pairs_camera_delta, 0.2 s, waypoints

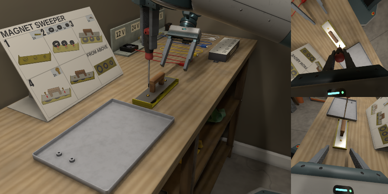R 114 -126 1099, -33 92 -21, -88 -22 41, 87. L 12 -169 867, 0 87 49, 55 41 -73, 32. Camera 473, 0 -88 -48

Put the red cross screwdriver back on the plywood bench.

R: position x=+16 y=-55 z=-44 rotation rx=-0.1 ry=-5.2 rz=-2.8 | L: position x=+31 y=-22 z=-20 rotation rx=+9.7 ry=-9.8 rz=-8.7 grip=-32
